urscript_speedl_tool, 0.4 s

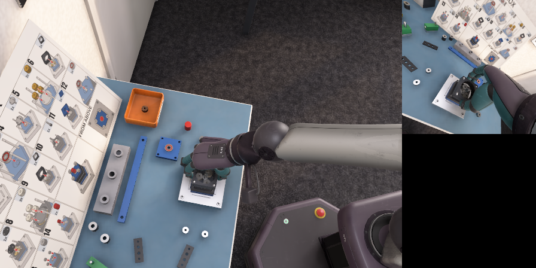R 58 829 281, 0 100 0, -99 0 17, 51, tips 15 13 125, 24 79 125, 6 79 125, -11 43 56, -22 42 51. Base. Camera 925, 5 91 42, 100 -6 0

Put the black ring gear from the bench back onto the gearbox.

speedl(in_tool([0.000, 0.000, 0.018, 0.00, 0.00, 0.00]), a=5)
rq_move(157)
set_thumb([0.000, 0.000, 0.000])
set_index([0.000, 0.000, 0.000])
set_middle([0.000, 0.000, 0.000])
set_ring([0.000, 0.000, 0.000])
set_little([0.000, 0.000, 0.000])
set_base([0.000, 0.000, 0.000])
